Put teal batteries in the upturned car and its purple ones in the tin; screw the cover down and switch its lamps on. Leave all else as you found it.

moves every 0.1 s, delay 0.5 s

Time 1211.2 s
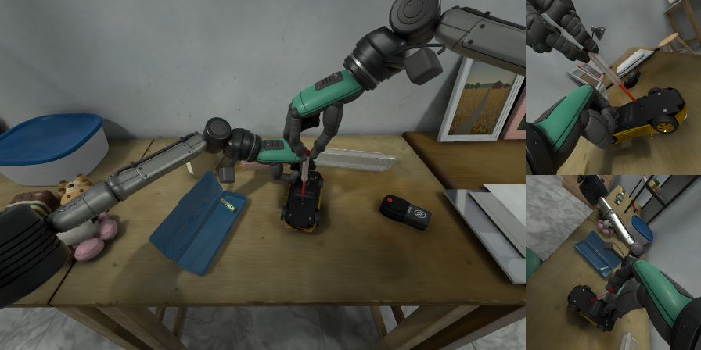C542 R518559333498600498401498511002t515539624i524555625m507556625r490543556l478542551e596526272 L522591345547588501412547499000t521456580i517449625m506456574r490460566l478462560e420561287 E505525

R505502498502498504500e508502493
R500502500500504501500
R500502500499511501500
R501502499499509501500
R500502501499502499500
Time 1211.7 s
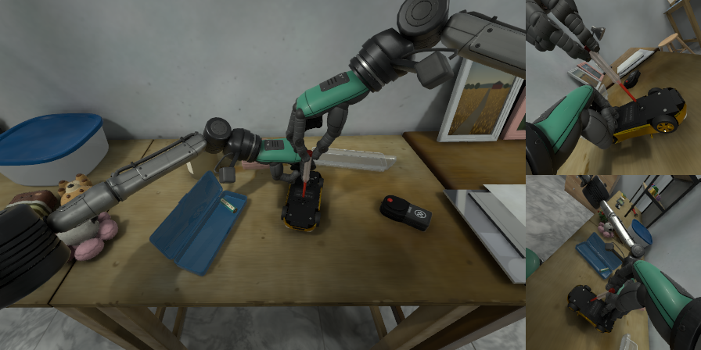C542 R520559331493600501401493509002t515539624i524555625m507556625r490543556l478542551e600528269 L522591345547588501412547499000t521456580i517449625m506456574r490460566l478462560e420561287 E505525

R492501505496499493500
R485501508494499489500 Li499498500
R487501507495501491500
R495501503498502496500
R502501500500499500500
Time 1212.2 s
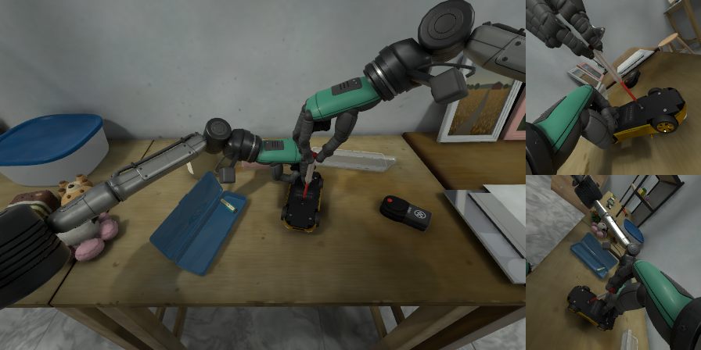C542 R521560331488599504402488518002t515539624i524555625m507556625r490543556l478542551e604529265 L522591345547588501412547499000t521456580i517449625m506456574r490460566l478462560e420561287 E505525

R504501499501495502500
R505501499502495504500
R506501498502498504500
R505501498502500503500
hold
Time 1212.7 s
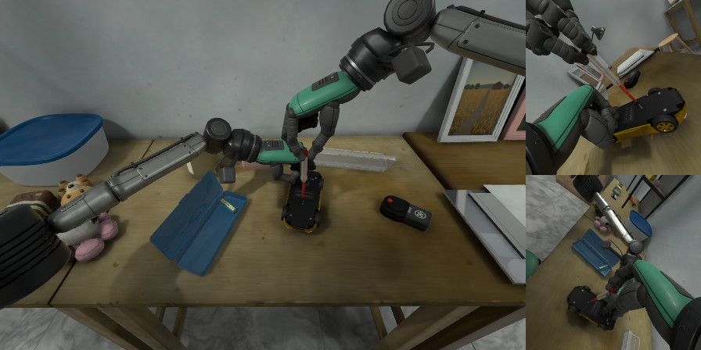C542 R517559333500600497402500518002t515539624i524555625m507556625r490543556l478542551e597525271 L522591345547588501412547499000t521456580i517449625m506456574r490460566l478462560e421561287 E505525

hold
hold
hold
hold
R500502500
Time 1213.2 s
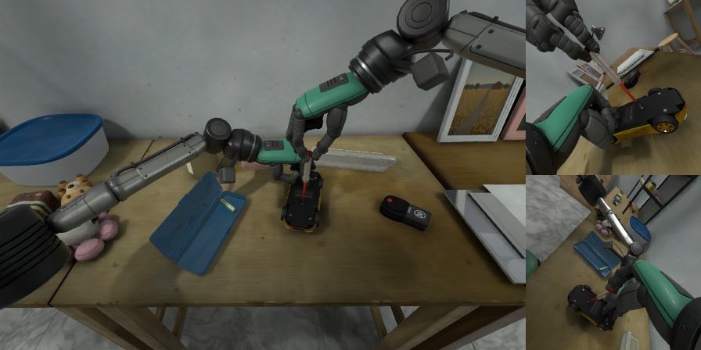C542 R519559332495600500401495514002t515539624i524555625m507556625r490543556l478542551e599527269 L522591345547588501412547499000t521456580i517450625m506456574r490460566l478462560e420561287 E505525

Rt503524490i497488495m499488494 L500505501
R500502500i497487495
Rt504525489m499488493
R499503501500499499500 L500506500
Rt503525489
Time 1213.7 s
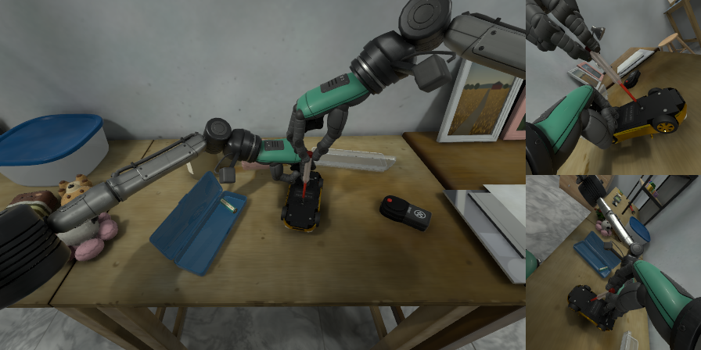C542 R519559332495600500401495514002t515539624i524555625m507556625r490543556l478542551e599528269 L522591345547588501412547499000t521456580i517450625m506456574r490460566l478462560e420561287 E505525

hold
R501503500
hold
hold
hold
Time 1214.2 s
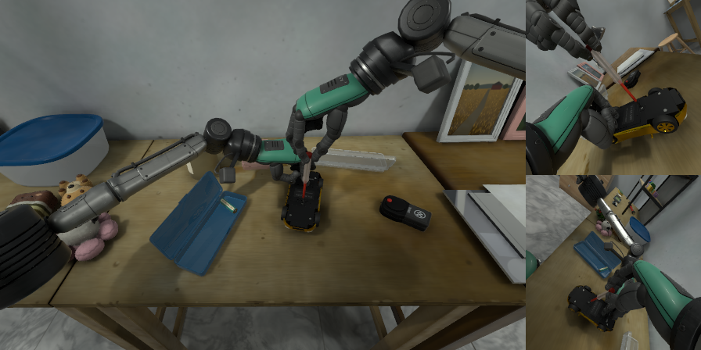C542 R519560332495600500401495513001t516539624i525555625m507556625r490543556l478542551e599528270 L522592345547588501412547499000t521456580i517449625m506456574r490460566l478462560e420561287 E505525

hold
R501504501
R501505501
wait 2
R501505501500502500500 L500506501
R501505502500505500500
R501505502500508500500e505496496
R501505501499510500500
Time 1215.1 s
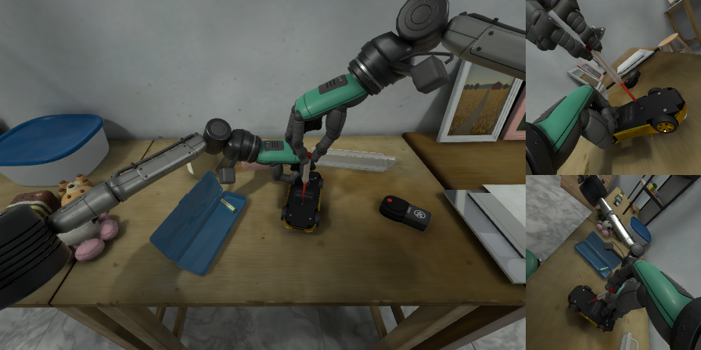C542 R519560332495600501401495513001t516539624i525555625m507556625r490543556l478542551e599528270 L522592345547588501412547499000t521456580i517449625m506456574r490460566l478462560e420561287 E505525

R501505501499513500500
R501505501499515500500 Li500499500
R501505501499515500500
R501505501499512500500
R501505501499509500500t506524489m498486493
R501505501499507500500
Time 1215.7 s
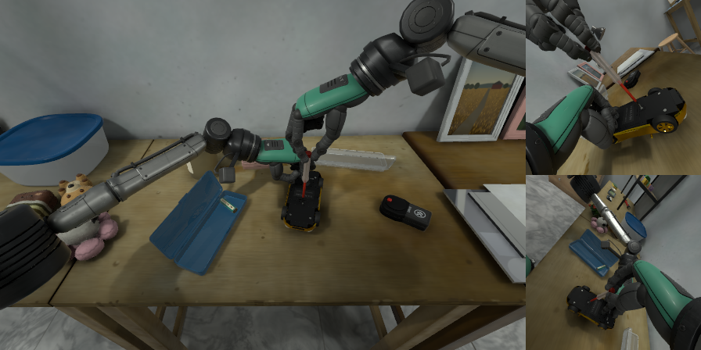C542 R519559332495600501403495522001t515539624i525554625m508557625r490543556l478542551e601526268 L522591345547588501412547499000t521456580i517449625m506456574r490460566l478462560e420561287 E505525

hold
Rt507524490m497485493
hold
hold
R501505501t504525489i496489495m500489495
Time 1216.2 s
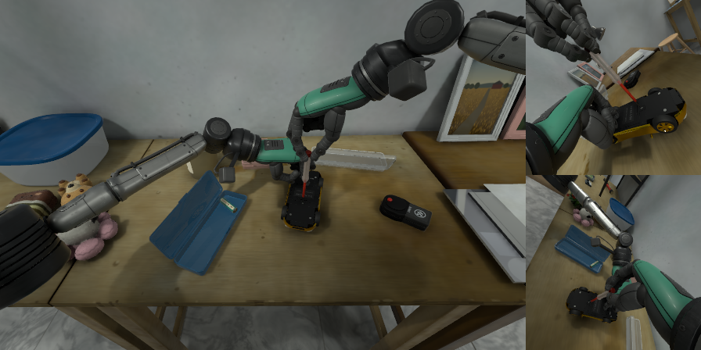C542 R519559332495600501410495543001t513540624i525553625m508558625r490543556l478542551e604524265 L522591345547588501412547499000t521456580i517449625m506456574r490460566l478462560e420561287 E505525

R501506501500501500500
R501506501500503500500
R501506500500505500500
R501506499499508500500
R501506499499511500500e504494495
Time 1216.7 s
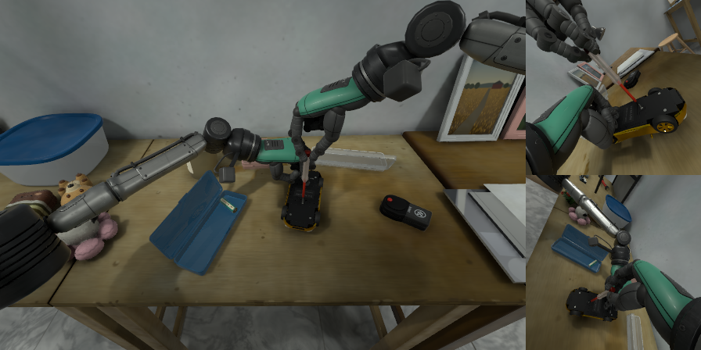C542 R519559332495600501411495546000t514541623i526555625m505554624r490543556l478542551e604524265 L522591345547588501412547499000t521456580i517449625m506456574r490460566l478462560e420561287 E505525

R501506499500512500500 Li500500499
R500506499500512500500
R500506499499510500500
R501506500499508500500
hold
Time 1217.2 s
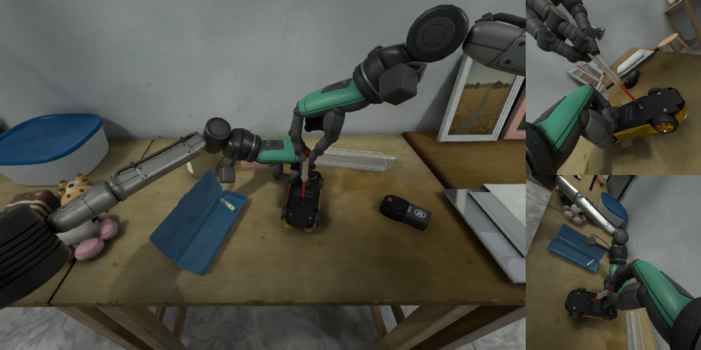C542 R519559332494600503415494552000t514542623i526556625m507555625r490543556l478542551e605524264 L522591345547588501412547499000t521456580i517449625m506456574r490460566l478462560e420561287 E505525

R501506500499502499500
hold
hold
hold
hold
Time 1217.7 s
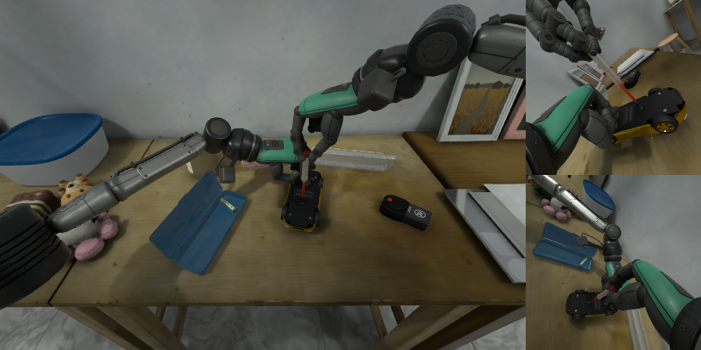C542 R519559331495600504425493566000t514543623i526556625m507556625r490543556l478542551e606521262 L522591345547588501412547499000t521456580i517449625m506456574r490460566l478462560e420561287 E505525

R501506501499501500500
R501506501499503500500 Li500499500
R501506501499505500500
R501506500499508500500
R501506499499511500500
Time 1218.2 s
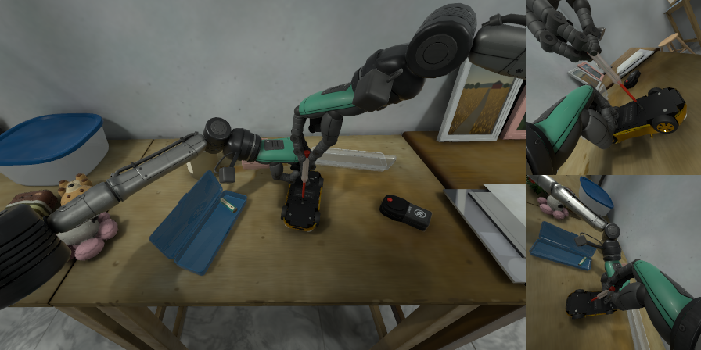C542 R519559331495600504426493567000t514543623i526556625m507556625r490543556l478542551e606521262 L522591345547588501412547499000t521456580i517449625m506456574r490460566l478462560e420561287 E505525

R501506499499515501500
R501506499499517501500
R501506499500516501500e499494499
R501506499500513500500e499493499
R501506499499510500500
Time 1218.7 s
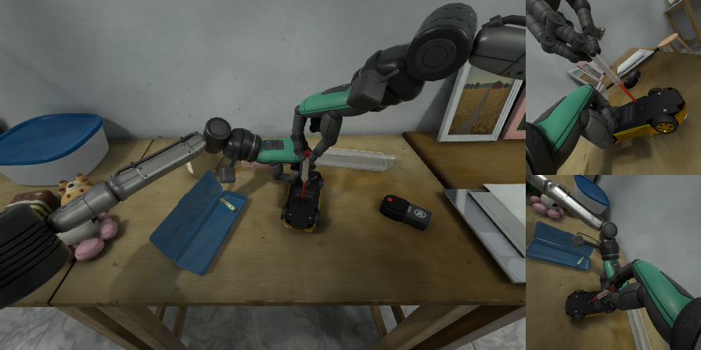C542 R519559331495600505431493572000t513543623i526556625m507556625r490543556l478542551e606520262 L522591345547588501412547499000t521456580i517449625m506456574r490460566l478462560e420561287 E505525

R501506500499508500500
hold
hold
hold
hold
